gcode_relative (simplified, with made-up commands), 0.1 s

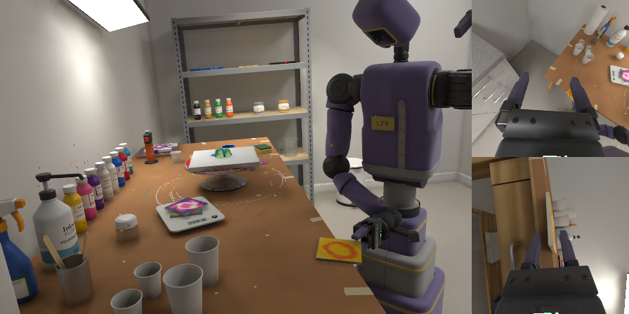R 336 10 3, 100 -9 -1, 0 0 100, 31. L 367 235 480, 85 -21 -48, -25 -97 -2, 68. Camera 1080 332 448, -70 -67 -25, -67 74 -8

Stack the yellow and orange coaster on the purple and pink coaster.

T1 G91 G1 X-0.4 Y0.7 Z0.2 A0.0 B0.0 C0.0 S0.1
